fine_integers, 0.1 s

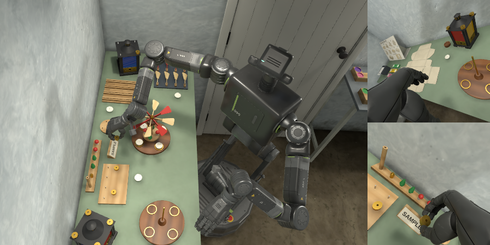R 495 -403 124, 0 0 -100, 79 -61 0, 17, tips 15 28 124, 24 61 126, 6 60 125, -10 43 56, -22 42 51. L 485 203 286, 0 0 -100, -100 0 0, 96, tips 15 12 123, 21 -106 124, 4 -106 125, -13 -107 122, -28 -104 102. Base. Camera 939 374 1521, -45 -37 -81, -74 67 10
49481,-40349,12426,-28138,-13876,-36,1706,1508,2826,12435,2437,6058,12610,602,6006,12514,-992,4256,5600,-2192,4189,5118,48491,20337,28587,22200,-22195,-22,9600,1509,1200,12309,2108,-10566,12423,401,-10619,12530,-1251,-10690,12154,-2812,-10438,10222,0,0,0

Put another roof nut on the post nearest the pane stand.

45858,-44992,13487,-27690,-14723,-30,206,1657,3779,12223,2261,5259,12325,598,5698,12395,-1071,4257,5604,-2157,4187,5118,48463,20294,28612,22204,-22199,-23,9600,1509,1200,12308,2108,-10566,12423,401,-10620,12530,-1251,-10690,12154,-2812,-10438,10221,6,12,0
